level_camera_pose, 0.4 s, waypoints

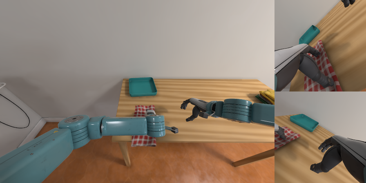R 261 443 304, -26 97 5, 1 -5 100, 60, tips 15 10 124, 21 84 126, 4 84 125. L 74 517 282, 0 100 2, 6 2 -100, 96, tips 17 8 123, 21 -106 124, 5 -106 125. Base. Head 0 43. Camera 531, 0 68 73, 100 0 0
R565611326474597505501495600060t500500500i500500500m500500500 L519629321500600502506502400096t500500500i500500500m500500500 B500500500 E500500

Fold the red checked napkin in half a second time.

L519630320500600503506503400096
